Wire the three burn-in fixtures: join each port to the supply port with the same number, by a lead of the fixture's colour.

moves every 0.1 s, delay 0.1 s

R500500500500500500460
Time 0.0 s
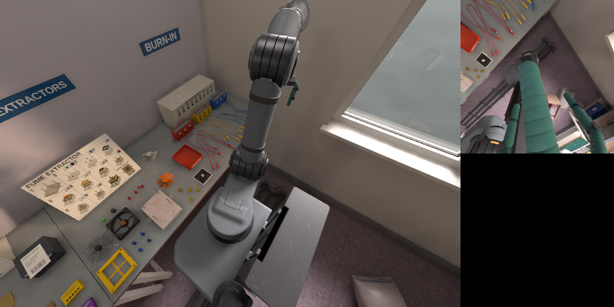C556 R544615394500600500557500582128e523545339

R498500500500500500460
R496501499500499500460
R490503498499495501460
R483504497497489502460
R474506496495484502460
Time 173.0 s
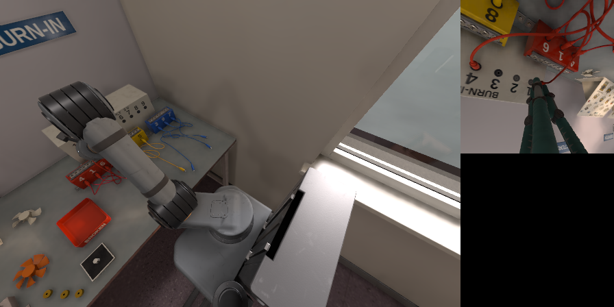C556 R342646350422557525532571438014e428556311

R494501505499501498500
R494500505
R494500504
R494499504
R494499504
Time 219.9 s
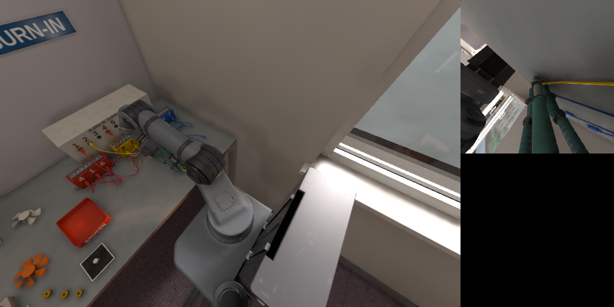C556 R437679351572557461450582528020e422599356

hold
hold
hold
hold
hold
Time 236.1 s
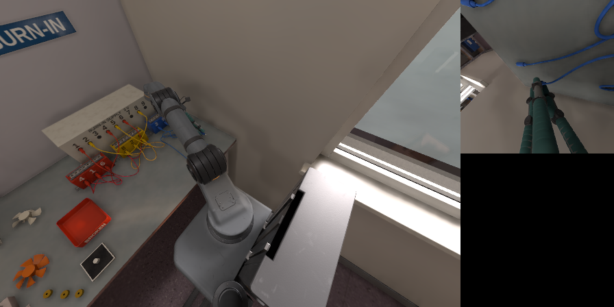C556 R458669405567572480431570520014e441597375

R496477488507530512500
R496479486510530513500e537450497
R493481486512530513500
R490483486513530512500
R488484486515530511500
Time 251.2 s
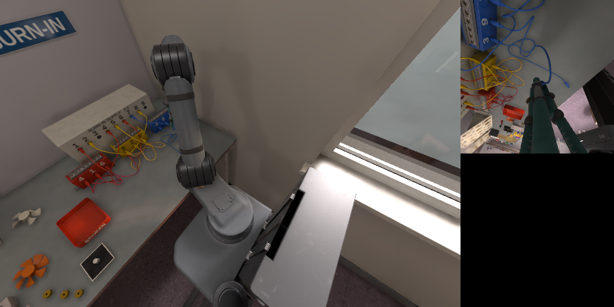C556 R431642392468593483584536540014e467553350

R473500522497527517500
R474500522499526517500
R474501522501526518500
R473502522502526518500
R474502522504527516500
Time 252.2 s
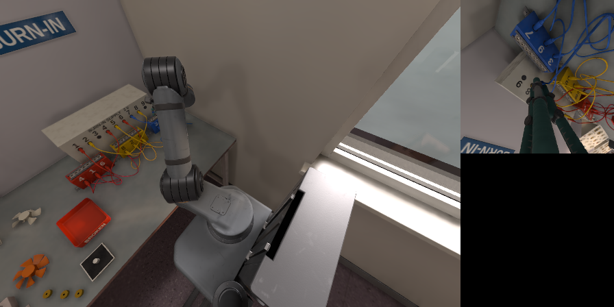C556 R400644416430558541550581469014e459559345

R485504513501502500500
R493502507
hold
hold
hold
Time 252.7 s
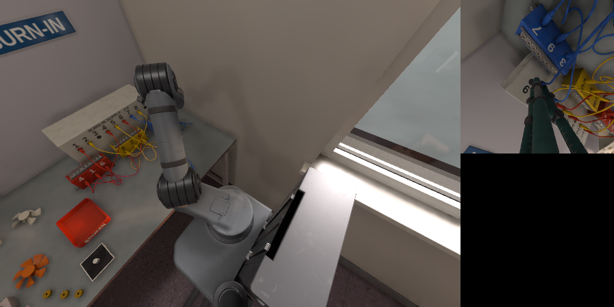C556 R393646422432557546547582467014e453562346

hold
hold
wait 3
R498500502500501499500
R497501503499501499500
R494501504499501499500
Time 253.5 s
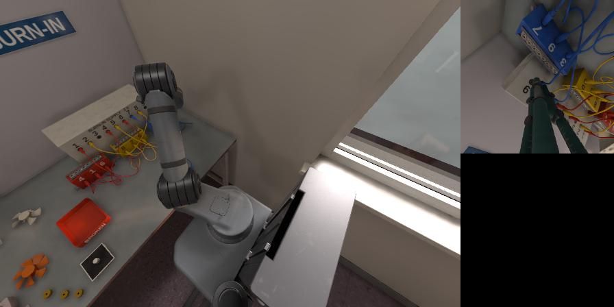C556 R392646422433558546548582467014e453562346

R494501506499501498500
R493500505
R493500505500501499500
R494500505
R494500504
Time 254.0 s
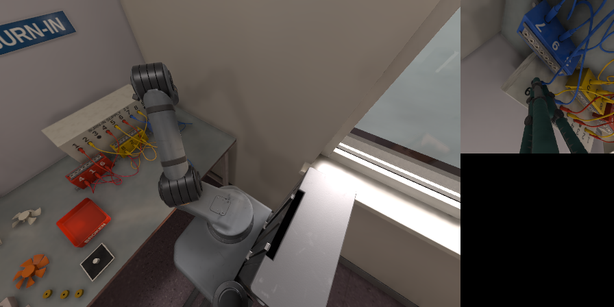C556 R389646425435560547549580465014e451563348

R495500504
R494500504
R492501506
R492501506
R492501506
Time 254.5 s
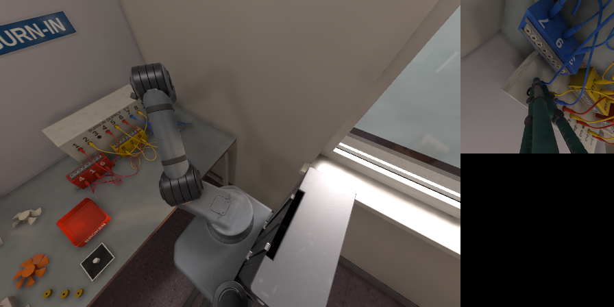C556 R386646427435560546549580465014e449564349

R491501507
hold
hold
R494501504
R498501502
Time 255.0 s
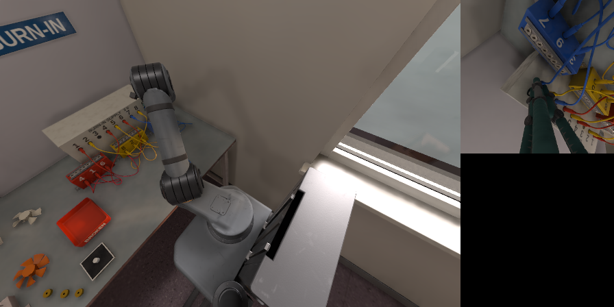C556 R386646427436561546550579464014e448564350

R500501500
R501501500
hold
hold
R501501499500500500510
R501501499500500500505
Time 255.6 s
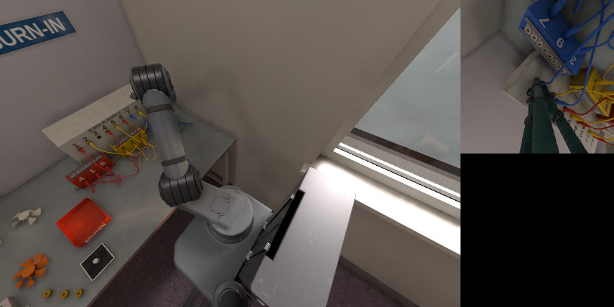C556 R387646427435560547549580465014e449564349

hold
R500499500
hold
hold
R500500500
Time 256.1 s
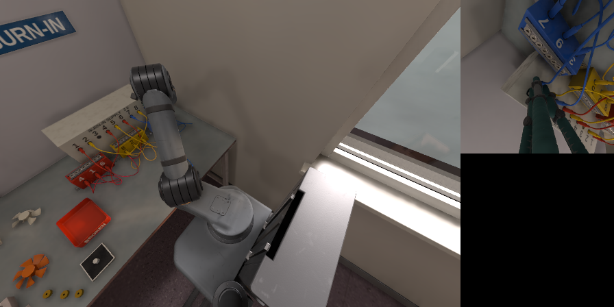C556 R387646426435560547549580465019e449564349

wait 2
R502498499500500500505
R505497496
R512494490500499500500
R518491483499497500500
R524490477499490499500
R529492473498482497500
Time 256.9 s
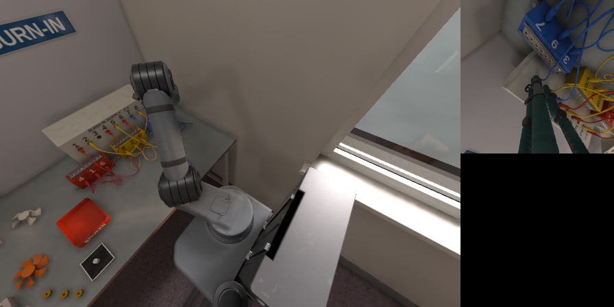C556 R392643422434560546549580466024e453560345

R531494471497477496500
R530496470497475495500
R529497468497474494500
R530498468498474493500
R530499468498475493500
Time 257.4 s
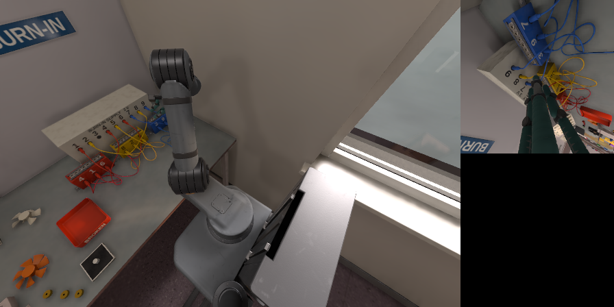C556 R407640406427566516565575487024e467554348

R530499468499475493500
R530500468500474493500
R529502468500474494500
R528503469500474495500
R527504469500473496500
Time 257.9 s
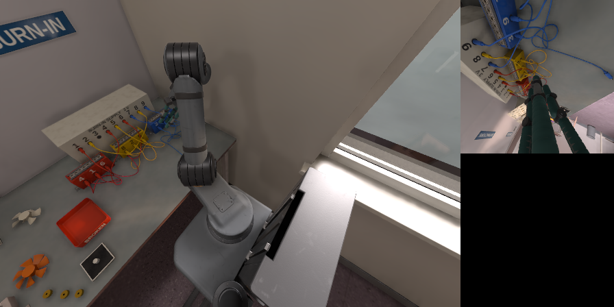C556 R424639389436575484573566520024e474552351

R526506470500471497500
R525507471500470497500
R522509473500469499500
R520511476499468500500
R517513480497467501500
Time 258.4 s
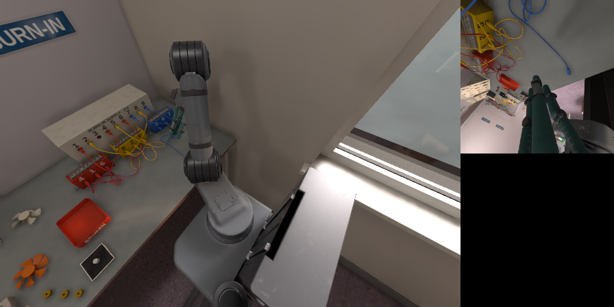C556 R438643373457579456555562557024e476554356

R514516484496466501500
R510519488495466501500
R506520492494466501500
R502522496494466501500
R499525499494466500500
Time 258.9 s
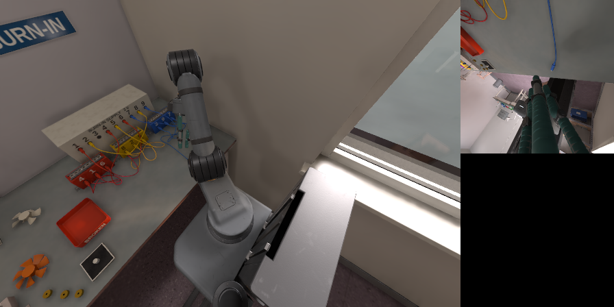C556 R445651365492574433510568573024e466565368

R496527501495469499500
R495529502497473499500
R496529502499483500500
R498527502500493501500
R500518502501498501500
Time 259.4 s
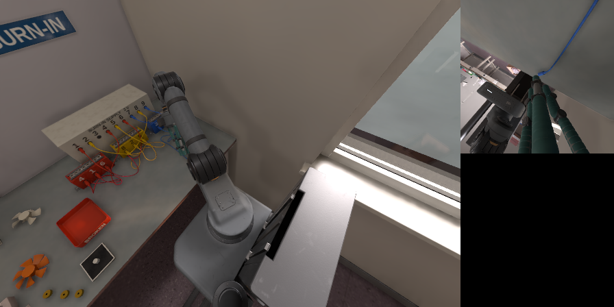C556 R443667365530567432474574562024e448584373

R500509501
hold
hold
hold
hold
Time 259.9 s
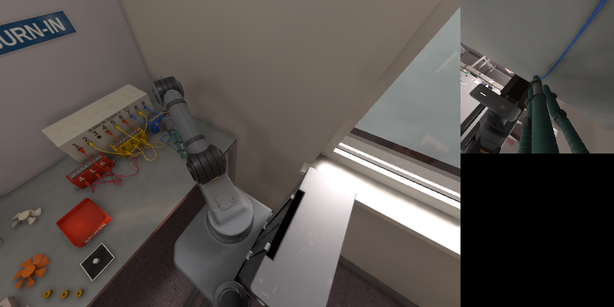C556 R443672366530568433472573562024e446588374

R504501495
R508503489499500499500
R512505485497500498500
R513507484495500498500
R512508486494500498500
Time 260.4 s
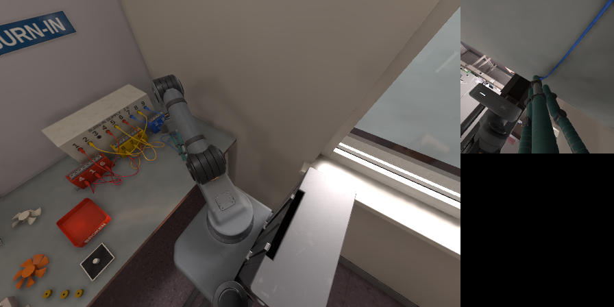C556 R446673362531566432473575561024e447586374

R509508488494500497500
R506508491495500498500
R504508495496500499500
R503506497498500499500
R501504499500500499496
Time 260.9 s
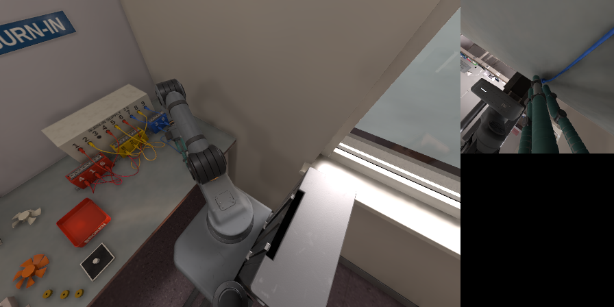C556 R451678356533558426476582553024e447592376

R500503500
R500503500500500500476
R500502500
R500502500
hold
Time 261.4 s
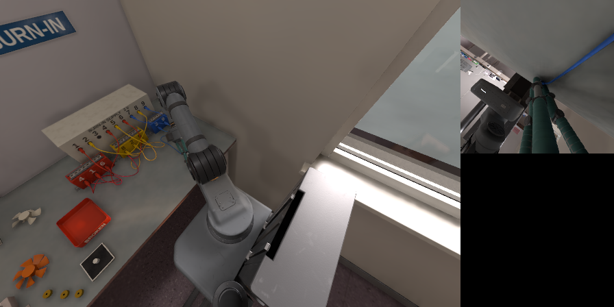C556 R451679355534557425477582552015e447593377

hold
hold
hold
hold
R500499500
